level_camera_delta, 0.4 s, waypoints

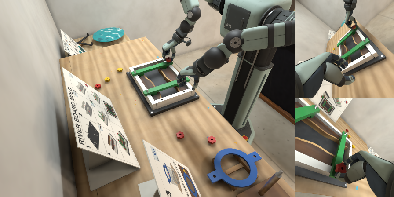R 77 590 933, 0 100 -2, -100 0 -2, 15, tips 14 19 105, 12 56 105, 5 38 53, -8 36 47. L 135 511 599, 0 100 0, 68 0 -73, 33, tips 13 -16 105, 18 -62 106, 3 -62 105, -11 -63 102. Base. Camera 681, -5 69 72, 100 7 0

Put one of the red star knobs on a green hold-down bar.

R499500501500500500503t500497500i500503500m500500500r500500500 L500500500500500500501t500500500m500500500r500500500 B500500500
